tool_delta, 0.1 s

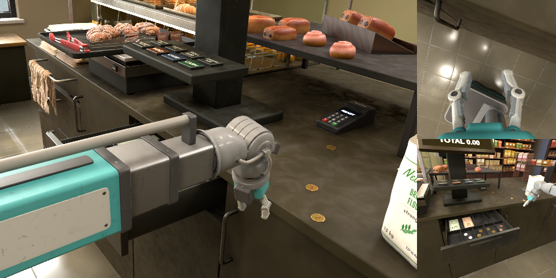R 119 479 702, 17 94 31, 87 0 -50, 39. Camera 1499, 2 42 91, 100 -6 0

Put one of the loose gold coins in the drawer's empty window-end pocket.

R501503501500500501500
